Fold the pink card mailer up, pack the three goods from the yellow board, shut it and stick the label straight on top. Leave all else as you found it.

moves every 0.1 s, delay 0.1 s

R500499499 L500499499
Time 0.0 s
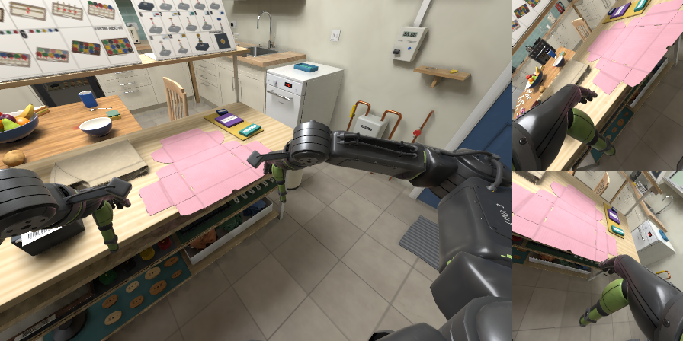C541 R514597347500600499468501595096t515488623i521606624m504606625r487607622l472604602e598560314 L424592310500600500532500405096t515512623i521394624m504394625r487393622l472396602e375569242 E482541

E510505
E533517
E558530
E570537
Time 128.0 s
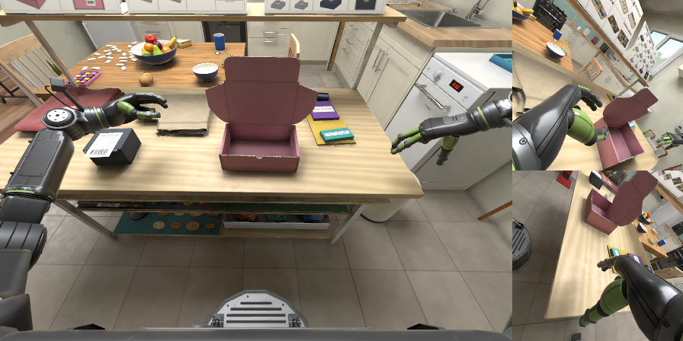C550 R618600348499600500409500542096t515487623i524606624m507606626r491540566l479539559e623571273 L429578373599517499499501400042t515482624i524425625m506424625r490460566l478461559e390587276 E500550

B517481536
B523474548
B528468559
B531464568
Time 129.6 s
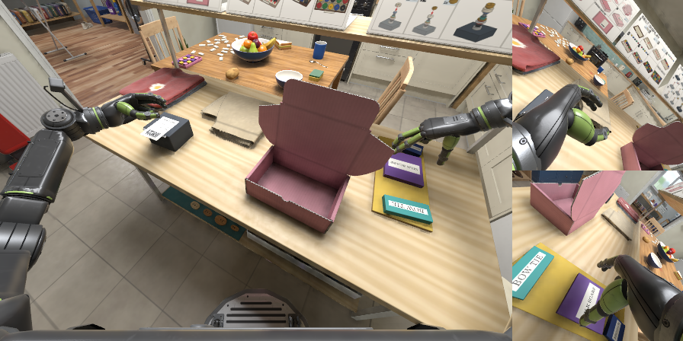C550 R618600348499600500409500542096t515487623i524606624m507606626r491540566l479539559e623571273 L429578373599517499499501400042t515482624i524425625m506424625r490460566l478461559e390587276 E500550

hold
hold
hold
hold
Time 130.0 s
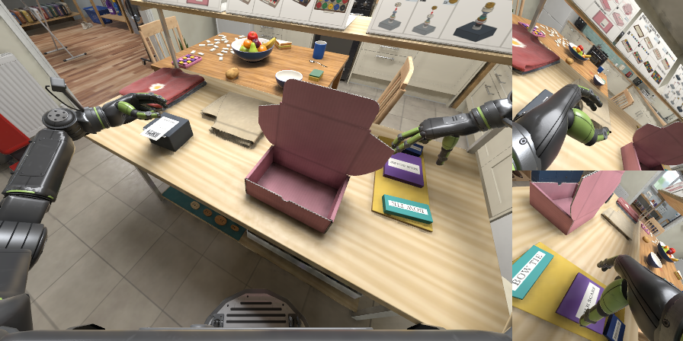C550 R618601348499600500409499542096t515487623i524606624m507606626r491540566l479539559e623571273 L429578373599517499499500400042t515482624i524425625m506424625r490460566l478461559e390587276 E500550

hold
hold
Rt500499499i500502499m500501499
Rt500493497i499509496m499506497r499501505l500499502
Rt498485492i498517490m498512492r498511530l500500519
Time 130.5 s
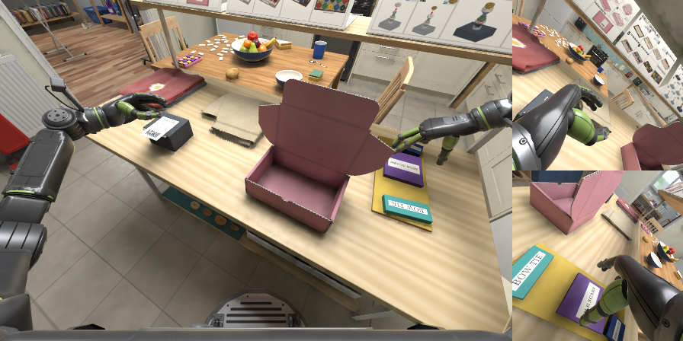C550 R618601348499600500409500542096t515487623i523606624m507607625r491540567l479539560e623571273 L429578373599517499499500400042t515482624i524425625m506424625r490460566l478461559e390587276 E500550

Rt498481488i498521485m498520486r496547547l496524542
Rt498484488i498513489m498514489r498583531l490565536
Rt500491491i499509490m499512491l490580505
Rt502496495r501538493l492558483
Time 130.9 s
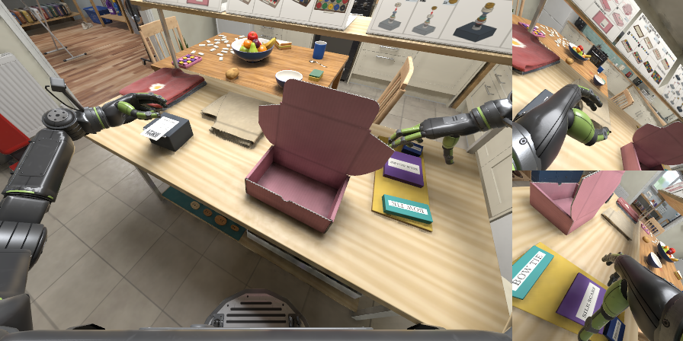C550 R618601348499600500409500542096t513466610i521626611m504626612r487604615l472583606e623571273 L429578373599517499499500400042t515482624i524425625m506424625r490460566l478461559e390587276 E500550

Rr500515492l500526481
Rt501501500i500499501m500499501r500506497l502505494
R502504503t500504505i500495505m500494505r500499503l504496504
R507511508i500494505r500498503l502497503
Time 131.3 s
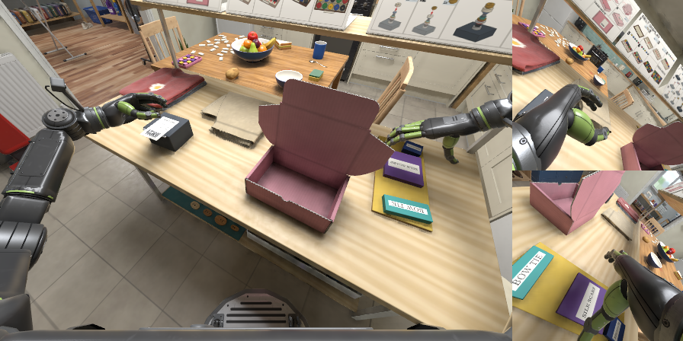C550 R618601348499600500409499542096t515465607i521629608m504629610r487628606l470622586e622571273 L429578373599517499499500400042t515482624i524425625m506424625r490460566l478461559e390587276 E500550

R510517512t500503504i500494505m500494504r500496504l501499502
R510518514501500499500t500504503i500495504m500496503r500496503l501498502
R507523510t500504502
R503530503i500498501m500501500
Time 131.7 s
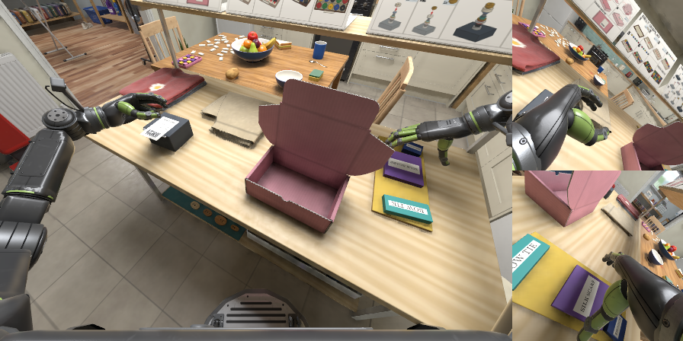C550 R622609354500600500409500542096t515470613i521622614m504622615r488623611l471619590e618571280 L429578373599517499499500400042t515482624i524425625m506424625r490460566l478461559e390587276 E500550

R500529499t500503502i500496502m500498501
R500520499t500501501i501500500m500499501
R500510499t500501501i500498501m500498501
R499503499t500500499i500502499m500501500
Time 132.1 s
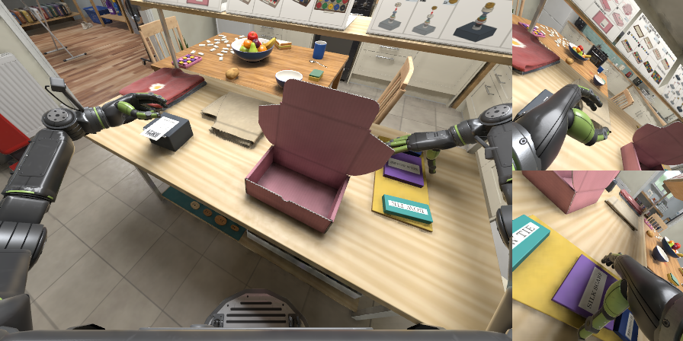C550 R623620354500600500409500542096t515473615i521619616m504621616r488622612l472618591e616575280 L429578373599517499499500400042t515482624i524425625m506424625r490460566l478461559e390587276 E500550

hold
Rt500499499
Rt500498499i500499501m500498501
R500500499t500507505i500487508m500487508r500489508l500491508
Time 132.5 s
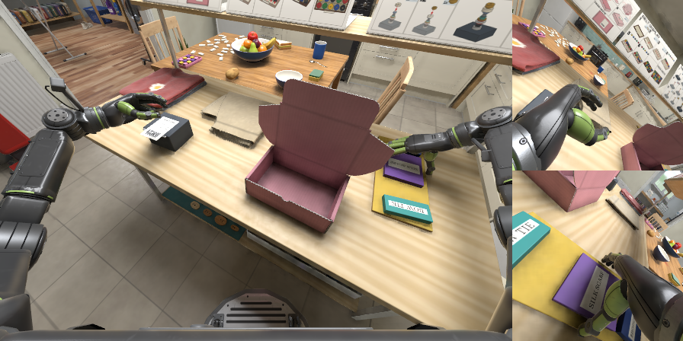C550 R622620354500600500409500542096t515475615i521621615m504622616r488622612l472618591e617575280 L429578373599517499499500400042t515482624i524425625m506424625r490460566l478461559e390587276 E500550

R500501499t500512507i500487508
R499501499i500486507m500487506r500488507l500490508
Rt500505503i500487504m500487503r500487503l501490507
Rt500497499i500501500m500487502r500487502l501489506
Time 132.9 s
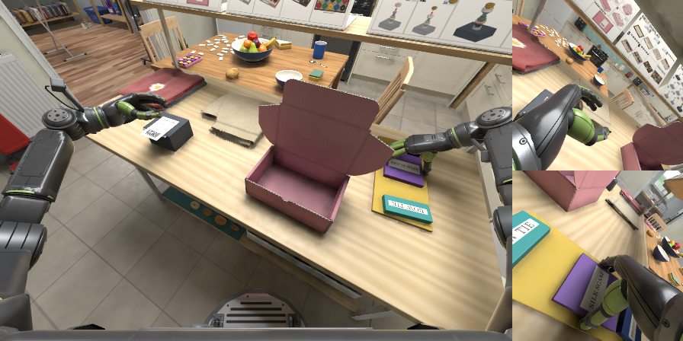C550 R622620354500600501409499542096t515483620i521608623m504611623r488609620l472607600e617575280 L429578373599517499499500400042t515482624i524425625m506424625r490460566l478461559e390587276 E500550

Rt500492495m500488502r500493501
Rr500501501
R502502498i500500499
Rt500502500i500496501m500497501r500501500l500502500
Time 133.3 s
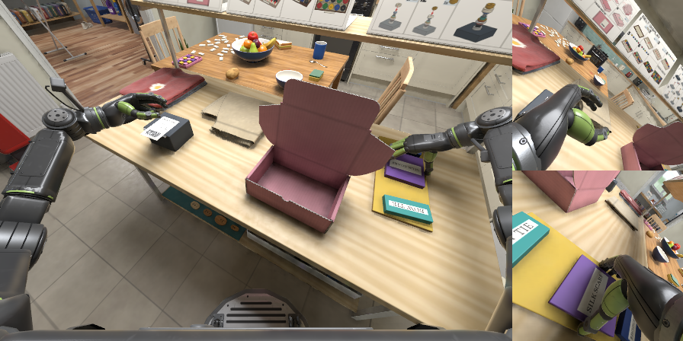C550 R622620354499600501409499541096t515475616i521610623m504606624r488603622l473598605e617575280 L429578373599517499499500400042t515482624i524425625m506424625r490460566l478461559e390587276 E500550

Rt500512505i500491503m500494501
R502497498t500522508i500487505m500491502r500498500
R502490498t501525507i500486504m500488502r500497501
R500478499i500485504m500492501r500495501
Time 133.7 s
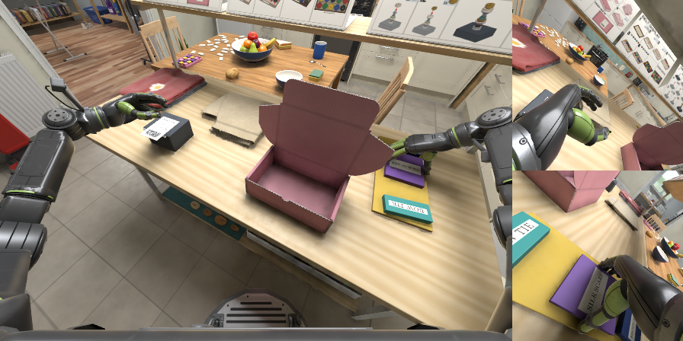C550 R623620354500600501409499542096t515482619i521604625m504603625r488603622l472600605e617574280 L429578373599517499499500400042t515482624i524425625m506424625r490460566l478461559e390587276 E500550

R499465499t501521505i499485503r500495501
R496465490t500512502i500493501m500497500r500498500
R490470478t500516503i500489498m500492499r500499500l500498501
R485479468t499493500i501508497m500501499r500499499l500502499e521502462
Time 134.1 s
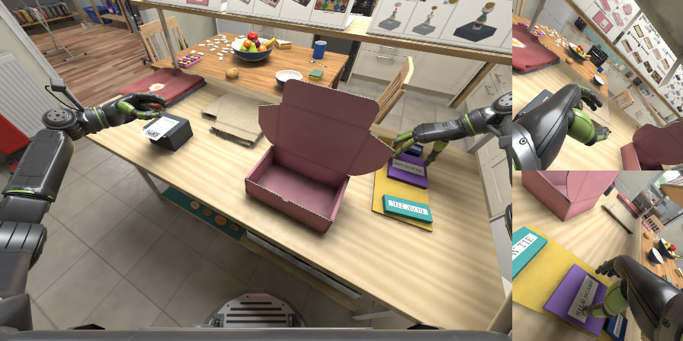C550 R621607352500600500409500542071t516505625i521588628m504595626r488598623l472600605e621572274 L429578373599517499499500400042t515482624i524425625m506424625r490460566l478461559e390587275 E500550

R488489476t501489499l500498501
Rt499488498
Rl500498501
hold
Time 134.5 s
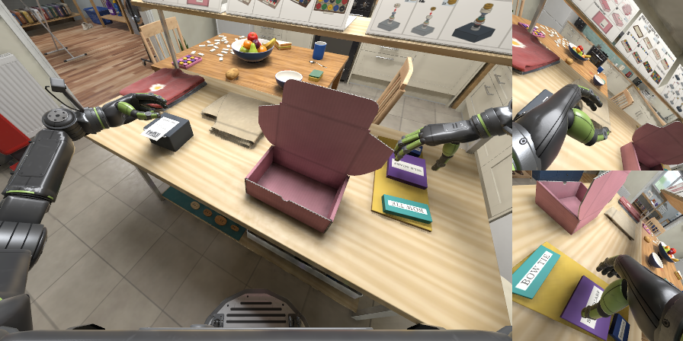C550 R618603345500600500409500542083t516498625i521596625m504596625r488597622l472598606e625572268 L429578373599517499499500400042t515482624i524425625m506424625r490460566l478461559e390587276 E500550

hold
hold
R503502502t500491499i500505500m500509500r500509500l500506497
R507506507500501500500t500482494i500520492m500519494r500517495l500513492
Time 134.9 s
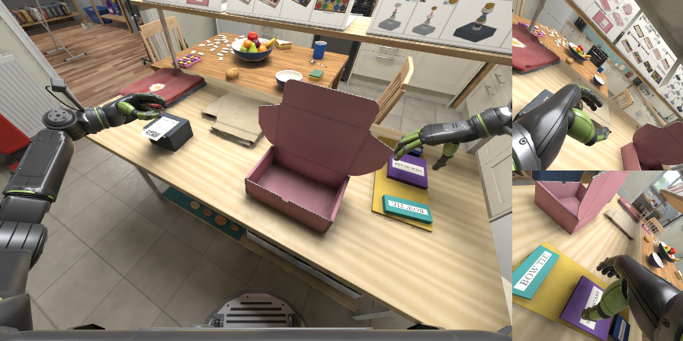C550 R618603345500600500409500542085t515497624i521597625m504597625r488597622l472598606e624572268 L429578373599517499499500400042t515482624i524425625m506424625r490460566l478461559e390587276 E500550

R508507510t502479490i500521490m500522491r500520492l500517488
R508507510t501486492
R508507508t497494496r500508495
R508507508500501500500t499498499l499504497
